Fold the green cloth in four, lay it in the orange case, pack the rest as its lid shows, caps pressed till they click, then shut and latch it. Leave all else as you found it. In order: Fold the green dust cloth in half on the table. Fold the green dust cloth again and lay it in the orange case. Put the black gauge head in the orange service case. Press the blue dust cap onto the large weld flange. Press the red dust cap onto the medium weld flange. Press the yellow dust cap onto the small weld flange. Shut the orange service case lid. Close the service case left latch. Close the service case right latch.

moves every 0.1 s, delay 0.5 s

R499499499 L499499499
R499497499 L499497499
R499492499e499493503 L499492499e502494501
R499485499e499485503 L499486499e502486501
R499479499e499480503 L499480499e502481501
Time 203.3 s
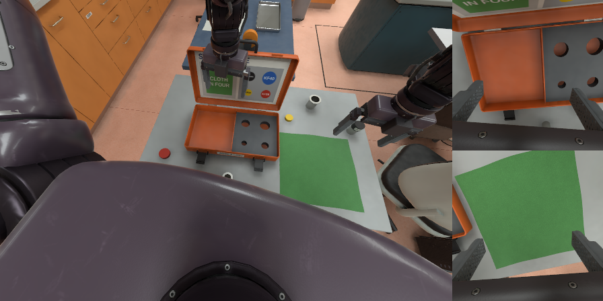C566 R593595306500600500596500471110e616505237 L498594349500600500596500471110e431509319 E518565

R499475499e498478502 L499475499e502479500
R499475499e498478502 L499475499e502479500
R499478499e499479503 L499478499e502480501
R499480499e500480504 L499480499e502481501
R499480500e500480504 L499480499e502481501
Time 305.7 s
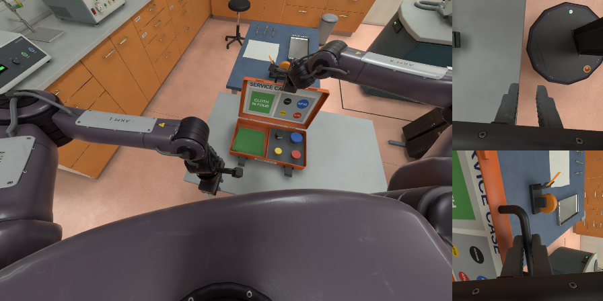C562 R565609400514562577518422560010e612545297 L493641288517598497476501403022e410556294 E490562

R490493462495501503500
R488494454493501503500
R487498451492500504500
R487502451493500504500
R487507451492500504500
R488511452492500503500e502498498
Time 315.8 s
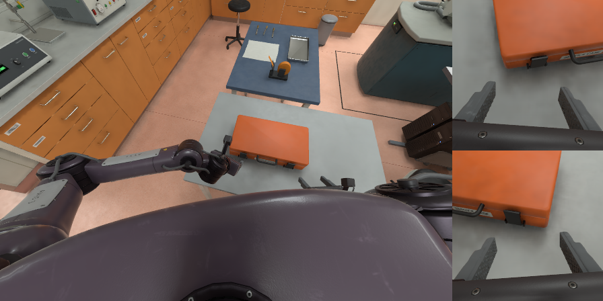C562 R585649299495564576600500507080e629545260 L505645319529580553588500453080e405589278 E490562

hold
hold
hold
hold
hold
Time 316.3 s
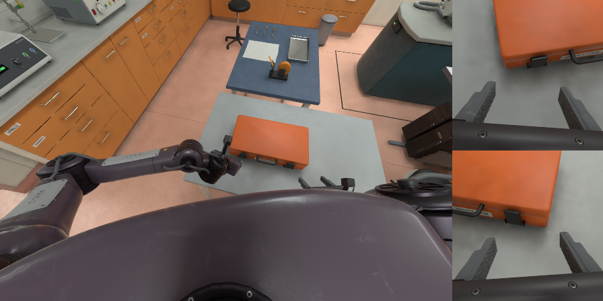C562 R585649299495564576600500507080e629545260 L505645319529580553588500453080e405589278 E490562

done
